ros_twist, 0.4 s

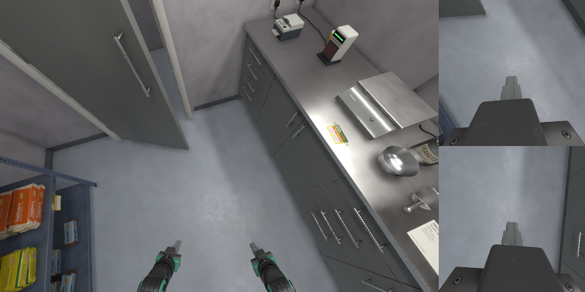R 151 -144 862, 34 12 -93, 34 -94 0, 0. L 160 178 860, 35 -5 -93, -14 -99 0, 0. Base. Head 0 66. Camera 260 0 1674, 41 0 -91, 0 -100 0

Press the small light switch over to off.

right_twist: {linear: {x: 0.000, y: 0.000, z: 0.000}, angular: {x: 0.00, y: 0.00, z: 0.00}}
right_gripper: {position: 0.000}
left_twist: {linear: {x: 0.000, y: 0.000, z: 0.000}, angular: {x: 0.00, y: 0.00, z: 0.00}}
left_gripper: {position: 0.000}
cmd_vel: {linear: {x: 0.028, y: 0.039}, angular: {z: 0.010}}
head: {pan: 0.00, tilt: 0.00}
